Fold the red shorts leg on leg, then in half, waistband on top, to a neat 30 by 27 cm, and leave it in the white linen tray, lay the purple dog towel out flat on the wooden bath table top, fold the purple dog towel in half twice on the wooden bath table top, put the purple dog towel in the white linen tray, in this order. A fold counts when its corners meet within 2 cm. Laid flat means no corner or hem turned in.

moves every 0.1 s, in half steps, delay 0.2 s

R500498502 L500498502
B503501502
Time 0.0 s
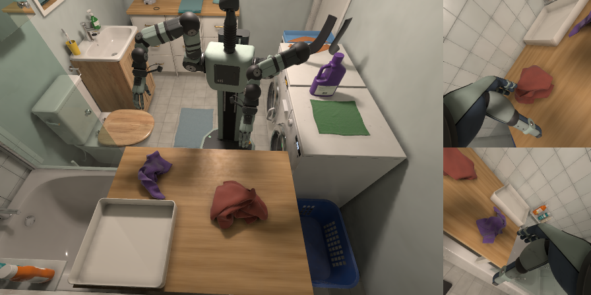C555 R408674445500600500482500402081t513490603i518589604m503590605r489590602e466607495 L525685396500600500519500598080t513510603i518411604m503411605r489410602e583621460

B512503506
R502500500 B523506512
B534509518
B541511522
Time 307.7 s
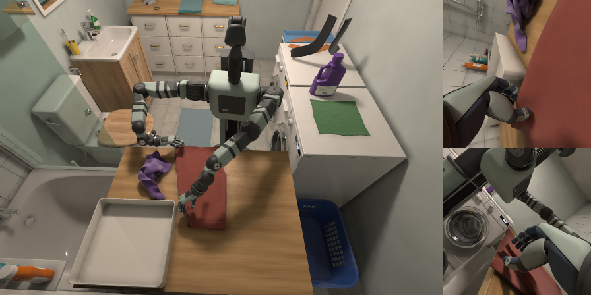C555 R440741427561580502580439503028t513519604i518560605m503560605r490560602e391688482 L461740334503592461599504516025t513479605i518442605m503441605r489442602e534681403

R481468505 L507456509e506482499
R480464503 L512454510
R482462503 L518456513
R486462500 L525456517
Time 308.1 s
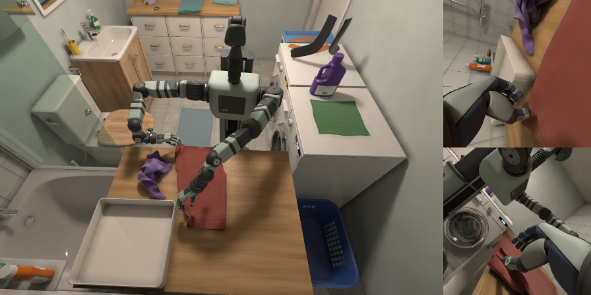C555 R436736427561580502579439503028t513519604i518560605m503560605r490560602e391688483 L461733335503592461599504516025t513479605i518442605m503441605r489442602e536677403

R488464502e502474488 L529460520
R490468501e502466490 L532466522
R492470501e503466493 L534470521
R494470501e503470495 L537474521
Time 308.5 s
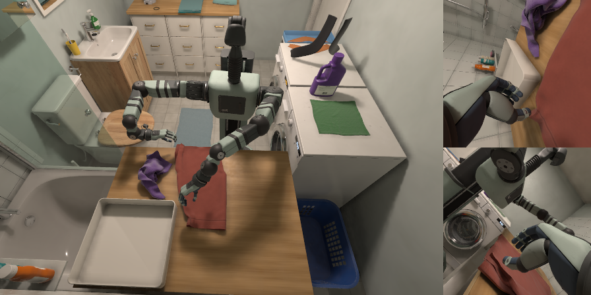C555 R431727427561579502579439503028t513519604i518560605m503560605r490560602e391683481 L466724338503592461599504516025t513479605i518442605m503441605r489442602e547667400

R498472500 L535478519
R502480500 L527484516
R502488502 L518490511
R500494502
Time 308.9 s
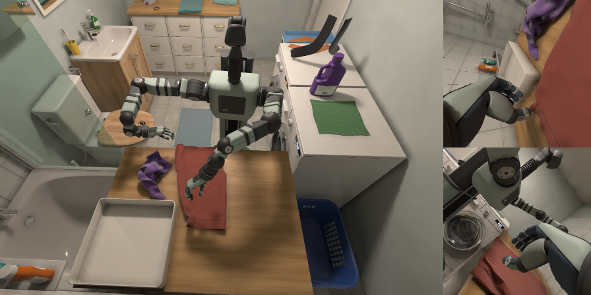C555 R430722427561580502580439503028t513519604i518560605m503560605r490560602e391679481 L473719342503592461599504516025t513479605i518442605m503441605r489442602e556663399

hold
L502498502
hold
hold
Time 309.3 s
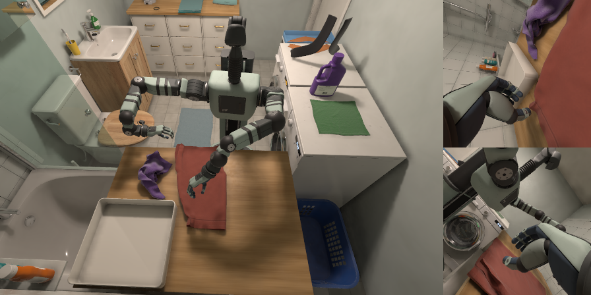C555 R430721427561580502579439503028t513519604i518560605m503560605r490560602e391678481 L475718343503592461599504516025t513479605i518442605m503441605r489442602e557662399

hold
R510500502501500504500t500502500i500499500m500498500r500499500
R518502501499500508500t500505500i500496500m500495500r500495500
R526504500500500512500
R532506497499500518500t500504500i500496500m500495500r500495500
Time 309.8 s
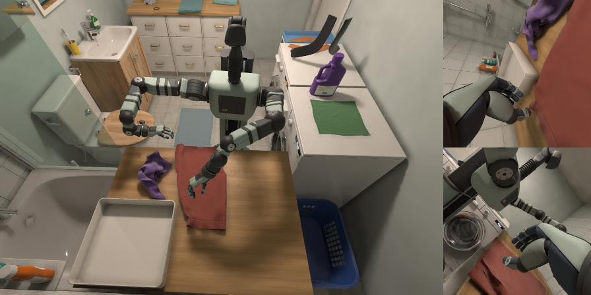C555 R431721427559581503581441503027t513520604i518560605m503559605r490560602e391680482 L475718343503592461599504516025t513479605i518442605m503441605r489442602e557662399

R536510497499500522500t500504500i500496500m500495500r500495500
R540512498498500525500t500504500i500496500m500495500r500495500
R540514498498500525500t500504500i500496500m500495500r500495500
R538516498498500525500t500504500i500496500m500495500r500495500
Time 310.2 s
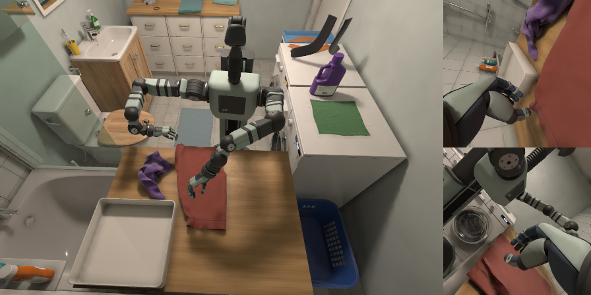C555 R437724426547588503588453504016t513525604i518554605m503552605r490553602e391684484 L475718343503592461599504516025t513479605i518442605m503441605r489442602e557662399

R536520501498500525500t500504500i500496500m500495500r500495500
R535522501497500523500t500504500i500496500m500495500r500495500
R533522501500500514500t500504500i500496500m500495500r500495500
R531526501t500505500i500495500m500496500r500496500
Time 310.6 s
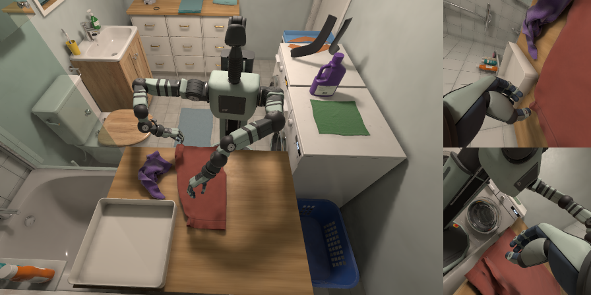C555 R445728425529596501596471504006t513530604i518550605m503546605r490547602e391682483 L475718343503592461599504516025t513479605i518442605m503441605r489442602e557662399

R529530502t500505500i500495500
R527532502498500500500t500504500i500495500
R520532501t501510496i499494498m500497498
R512532502t503525488i498486493m501492496
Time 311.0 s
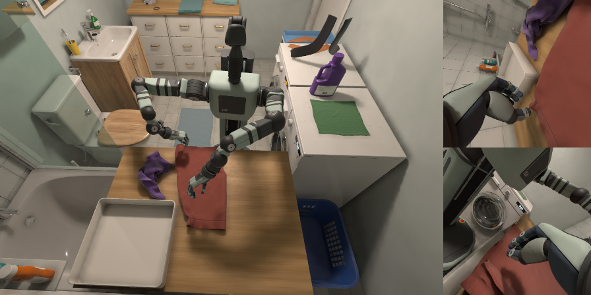C555 R451735425525597502597475504000t513534605i518545606m503542606r490543602e391680481 L475718343503592461599504516025t513479605i518442605m503441605r489442602e557662399

R505532503t504528484i498484491m501492495
R498528502t503520490i498488494m500495497
R496522503t501508496i498494498m499498499
R497514505t500499500i499498500m499500501
